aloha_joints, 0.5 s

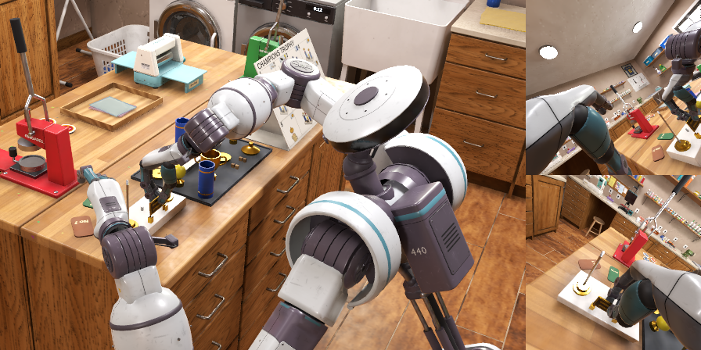R joints 135 18 -87 116 63 -91 88, 645 153 89, 2 1 -100, 99 15 2, 0, tips 21 49 152, 34 66 154, 7 66 153. L joints 38 46 47 134 85 -66 -5, 565 431 223, 69 -31 -66, -60 28 -75, 119, tips 21 14 152, 30 -130 154, 6 -130 154. Torso joints 284. Base. Camera -403 1302 1081, 47 -73 -51, -81 -58 8
[0.668, 0.796, 0.828, 2.332, 1.487, -1.159, -0.091, 1.00, 0.021, 0.014, 0.152, 0.030, -0.130, 0.154, 0.006, -0.130, 0.154, 2.361, 0.322, -1.510, 2.027, 1.092, -1.585, 1.543, 0.00, 0.021, 0.049, 0.152, 0.034, 0.066, 0.154, 0.007, 0.066, 0.153, 0.284, 0.000, 0.000, 0.000]

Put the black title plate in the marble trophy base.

[0.668, 0.796, 0.827, 2.332, 1.487, -1.159, -0.091, 1.00, 0.021, 0.013, 0.152, 0.030, -0.130, 0.154, 0.006, -0.130, 0.154, 2.355, 0.336, -1.526, 2.059, 1.036, -1.577, 1.558, 0.00, 0.024, 0.078, 0.139, 0.030, 0.052, 0.148, 0.007, 0.052, 0.146, 0.284, 0.000, 0.000, 0.000]
